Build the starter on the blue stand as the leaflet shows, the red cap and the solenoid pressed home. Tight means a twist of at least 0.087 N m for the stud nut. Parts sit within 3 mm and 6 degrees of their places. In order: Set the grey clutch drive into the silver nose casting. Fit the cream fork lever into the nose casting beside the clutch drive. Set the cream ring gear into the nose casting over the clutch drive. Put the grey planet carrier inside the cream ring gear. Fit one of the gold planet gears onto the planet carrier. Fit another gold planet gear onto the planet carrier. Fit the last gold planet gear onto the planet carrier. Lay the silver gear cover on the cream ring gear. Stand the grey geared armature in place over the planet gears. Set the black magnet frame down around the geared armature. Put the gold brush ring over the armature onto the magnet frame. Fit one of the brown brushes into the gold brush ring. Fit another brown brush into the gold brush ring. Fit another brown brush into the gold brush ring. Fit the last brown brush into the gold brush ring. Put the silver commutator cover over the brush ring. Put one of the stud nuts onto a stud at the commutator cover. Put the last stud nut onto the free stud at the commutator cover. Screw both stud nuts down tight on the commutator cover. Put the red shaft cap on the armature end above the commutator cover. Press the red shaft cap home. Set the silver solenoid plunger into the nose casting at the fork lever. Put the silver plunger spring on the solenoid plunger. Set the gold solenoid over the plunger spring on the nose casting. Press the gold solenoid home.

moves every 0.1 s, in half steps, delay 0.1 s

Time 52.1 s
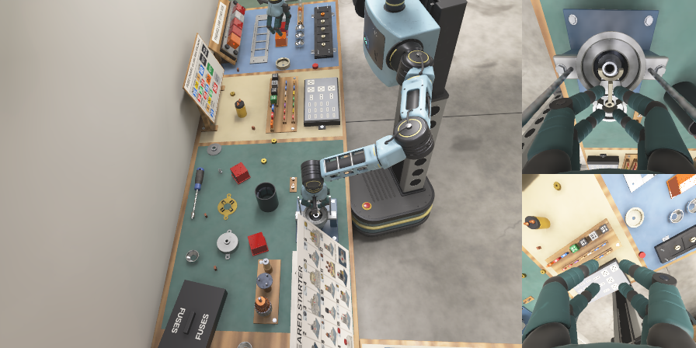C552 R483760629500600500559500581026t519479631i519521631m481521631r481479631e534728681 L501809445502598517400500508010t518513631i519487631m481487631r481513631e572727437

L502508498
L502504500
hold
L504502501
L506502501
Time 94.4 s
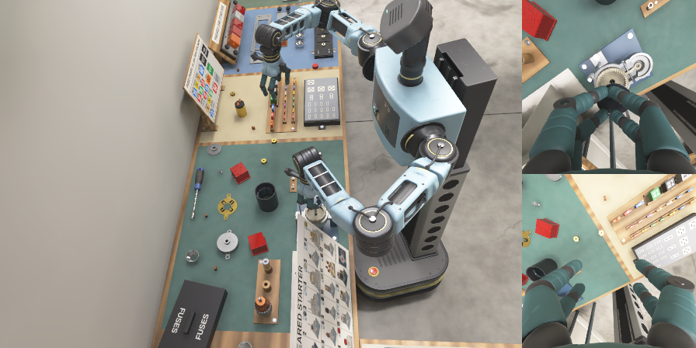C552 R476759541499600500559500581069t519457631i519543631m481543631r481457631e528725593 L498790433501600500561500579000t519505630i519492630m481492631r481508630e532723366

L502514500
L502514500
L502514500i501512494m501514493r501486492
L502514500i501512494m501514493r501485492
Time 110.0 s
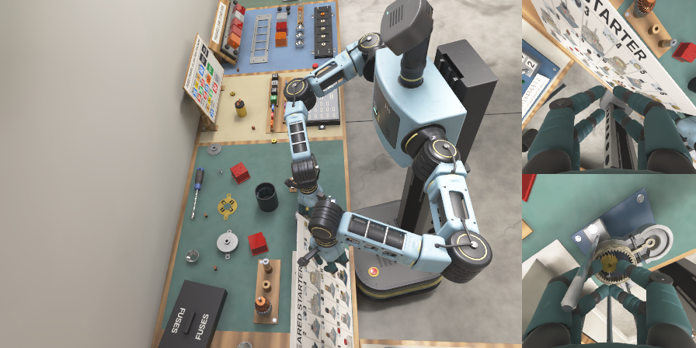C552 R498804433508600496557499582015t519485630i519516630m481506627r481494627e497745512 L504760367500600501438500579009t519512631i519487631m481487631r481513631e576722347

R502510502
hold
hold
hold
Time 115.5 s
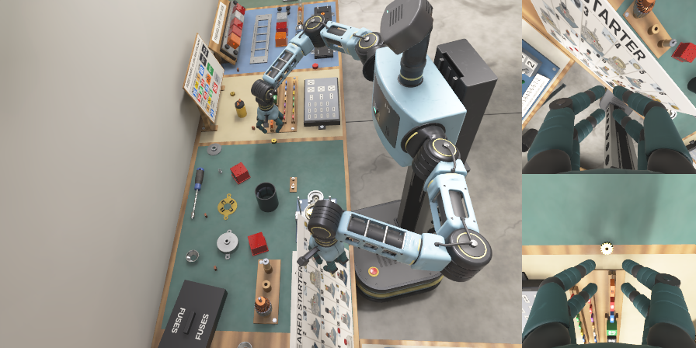C552 R463817545501600508400500508034t519475631i519525631m481525631r481475631e520739586 L504759368500600501438500579009t519512631i519487631m481487631r481513631e576722347

hold
hold
hold
R502500500
hold
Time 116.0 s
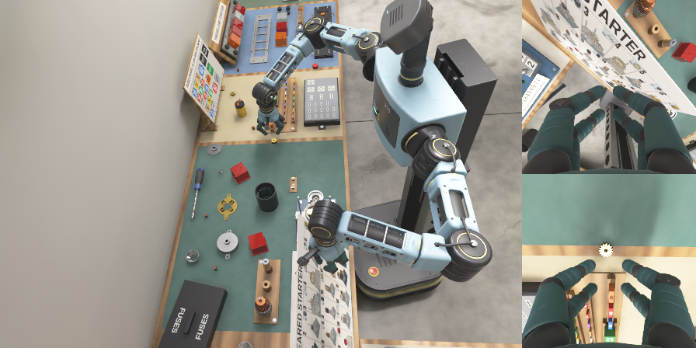C552 R463820546500600508400500507034t519475631i519525631m481525631r481475631e520740586 L504759368500600501438500579009t519512631i519487631m481487631r481513631e576722347

R502500498
R502500498
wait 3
R505512497
R509526494
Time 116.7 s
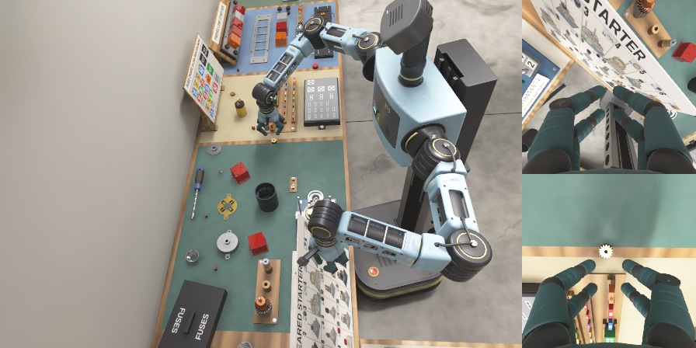C552 R463820545500600509400500507034t519475631i519525631m481525631r481475631e520740586 L504759368500600501438500579009t519512631i519487631m481487631r481513631e576722347

R510542491
R507548494
R503544497500500500500
R504534499
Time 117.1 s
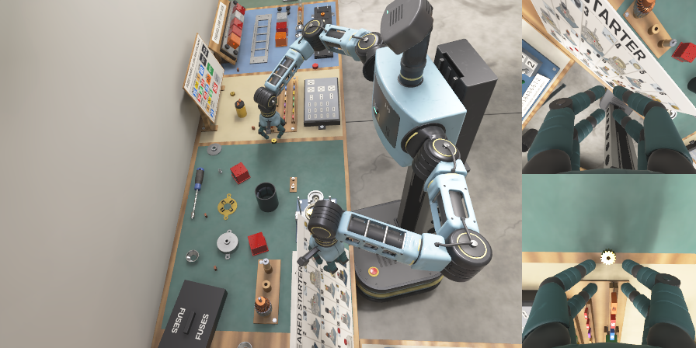C552 R464825544500600509400500507034t519475631i519525631m481525631r481475631e519742585 L504759368500600501438500579009t519512631i519487631m481487631r481513631e576722347

R502520502
R502510502500500500500
hold
hold
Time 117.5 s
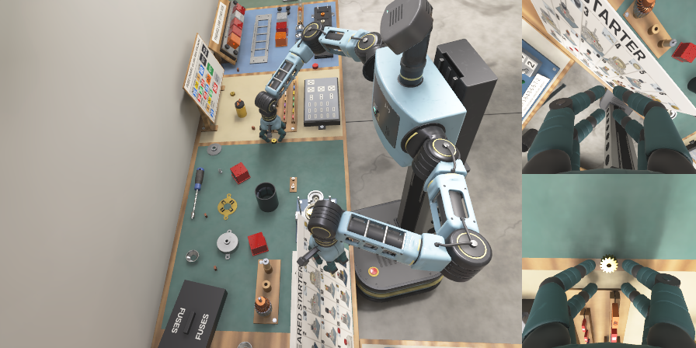C552 R464830544501600509400500507034t519475631i519525631m481525631r481475631e518744584 L504759368500600501438500579009t519512631i519487631m481487631r481513631e576722347

hold
Rt500506500i500494500m500494500r500506500
Rt500504500i500498500m500497500r500502500
Rt500506498i500490497m500490497r500510497
Rt500505500i500495500m500495500r500505500
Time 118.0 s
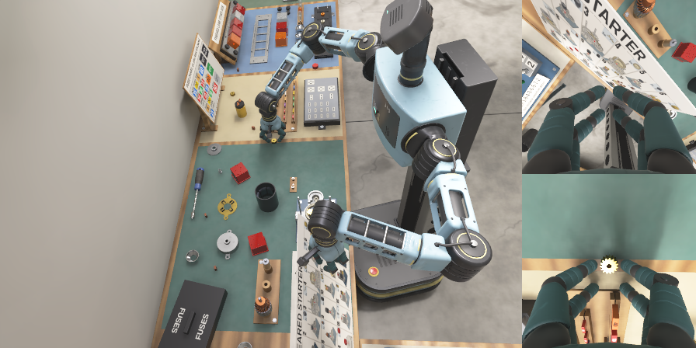C552 R464830544501600509400500507027t519479631i519522631m481522631r481478631e518744583 L504759368500600501438500579009t519512631i519487631m481487631r481513631e576722347

Rm500495500
Ri500498501r500502501
Rt500498500i500502500m500496500r500504500
Rt500503499i500495499m500496499r500504499
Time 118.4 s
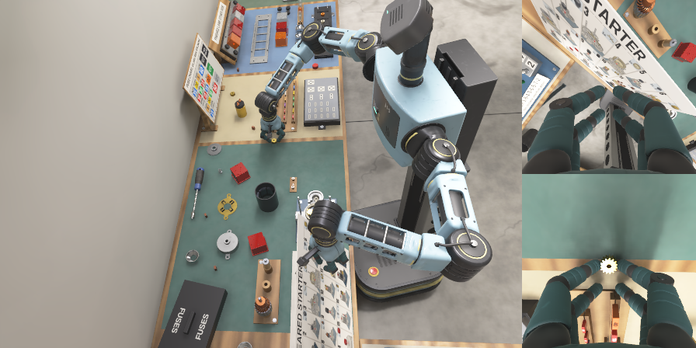C552 R464830544501600509400500507019t519483631i519518631m481517631r481483631e518744583 L504759368500600501438500579009t519512631i519487631m481487631r481513631e576722347

Rt500509496i500487495m500488495r500512495
Rt500515494i500478491m500481491r500519491
Rt500515494i500478490m500482491r500518491
R502496500m500488494r500512494
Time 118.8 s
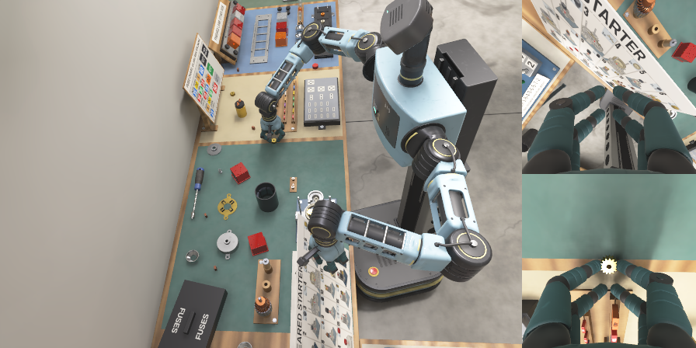C552 R464830544501600509400500507016t519484630i519516630m481507627r481493627e518744583 L504759368500600501438500579009t519512631i519487631m481487631r481513631e576722347

R502492500
R502480502
R502470502
R502462502
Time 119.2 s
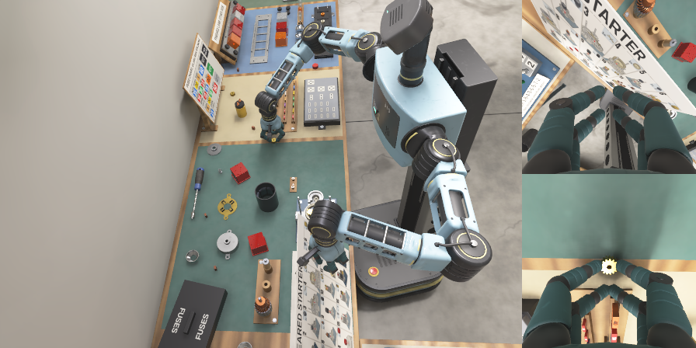C552 R464829544501600509400500507015t519485630i519516630m481506627r481494627e518743584 L504759368500600501438500579009t519512631i519487631m481487631r481513631e576722347

R502458502
R502468500
hold
hold
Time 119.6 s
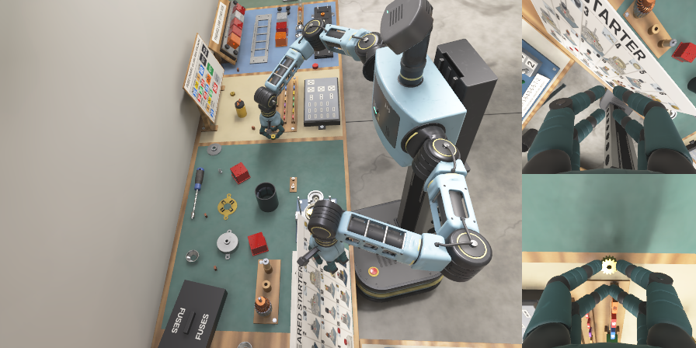C552 R465823544500600509400500507015t519485630i519516630m481506627r481494627e519741585 L504759368500600501438500579009t519512631i519487631m481487631r481513631e576722347

hold
hold
R502474500
R503446497
R508414482500496500500
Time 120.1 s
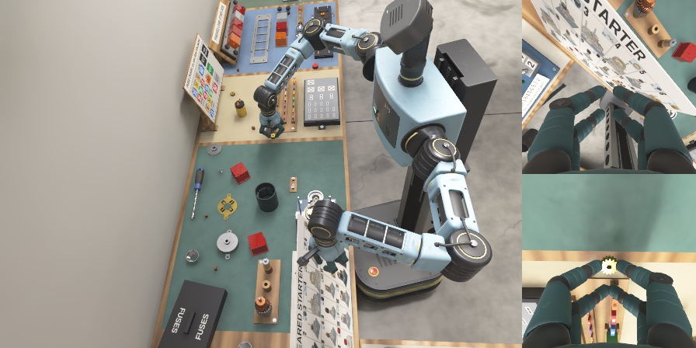C552 R465821544501600509400500507015t519485630i519516630m481506627r481494627e520740586 L504759368500600501438500579009t519512631i519487631m481487631r481513631e576722347

R516400462500492500500e497468505
R525404431500490500500
R537420401500488500500
R545436381500486500500
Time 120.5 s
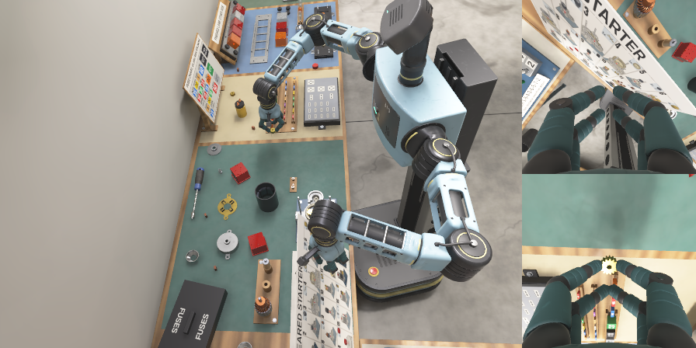C552 R466808539500600508400500504015t519485630i519516630m481506627r481494627e520736587 L504759368500600501438500579009t519512631i519487631m481487631r481513631e576721347

R548446370500486500500
R550450368500486500500
R550450368500486500500
R550452368500486500500
